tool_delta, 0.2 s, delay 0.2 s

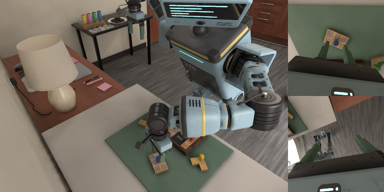R -60 378 1028, 0 100 0, -54 0 84, 110. L 26 638 425, 0 100 0, -47 0 88, 41. Base. Camera 714, -3 63 78, 100 5 0

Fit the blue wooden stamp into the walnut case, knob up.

R500500500 L500500506500500500500 B500500500
